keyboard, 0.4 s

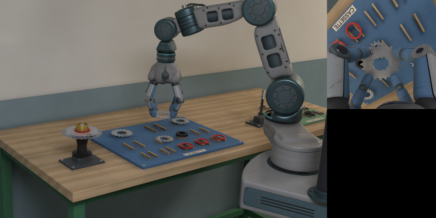R 26 497 1691, 0 100 0, -70 0 71, 64, tips 0 -43 157, 42 0 158, 0 40 158, -41 0 158. Base. Camera 605, 1 28 96, 100 -5 0

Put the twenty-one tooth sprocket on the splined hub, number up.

> a72 r20 s59 e2 x15
